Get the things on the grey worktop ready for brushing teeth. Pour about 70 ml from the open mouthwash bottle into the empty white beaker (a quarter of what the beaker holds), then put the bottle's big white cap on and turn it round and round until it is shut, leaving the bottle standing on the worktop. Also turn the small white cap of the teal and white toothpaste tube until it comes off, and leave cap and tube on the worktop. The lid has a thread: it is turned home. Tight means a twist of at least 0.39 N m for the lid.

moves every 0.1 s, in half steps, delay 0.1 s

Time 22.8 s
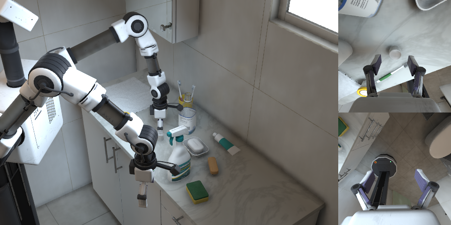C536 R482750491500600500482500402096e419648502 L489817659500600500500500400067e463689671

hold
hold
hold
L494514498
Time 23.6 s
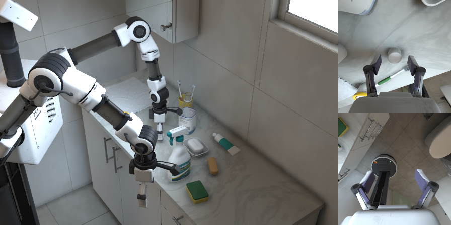C536 R482750491500600500482500402096e419648502 L488824658499600500500500400067e466693668

L496524499
L496512499
hold
hold
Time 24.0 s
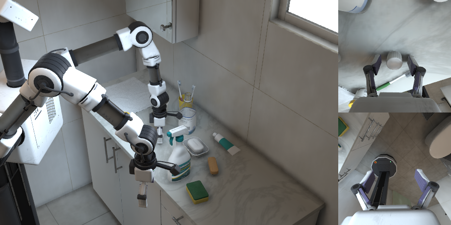C536 R482750491500600500482500402096e419648502 L488829658500600500500500400067e468698666

L496498499501500498460
L496498499501500498460
L494498498500500500460
L494496498500500500472
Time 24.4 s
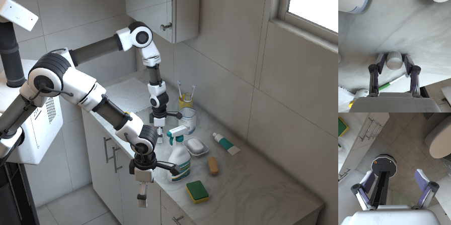C536 R482750491500600500482500402096e419648502 L488829658500600500500500400040e468698666

hold
hold
hold
L496498499
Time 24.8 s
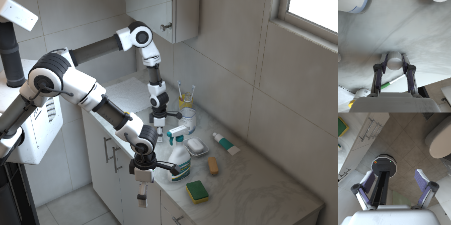C536 R482750491500600500482500402096e419648502 L488829658500600500500500400036e468698666

hold
hold
hold
L496474499
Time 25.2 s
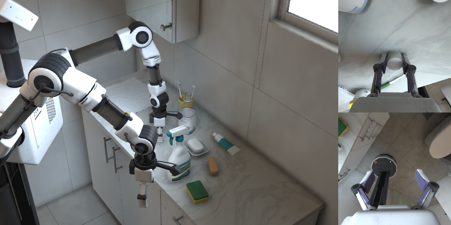C536 R482750491500600500482500402096e419648502 L488829658500600500500500400036e468698666

L496450499500496500500
L502436501501484498500
L506438502501470498500
L510444503501462498500
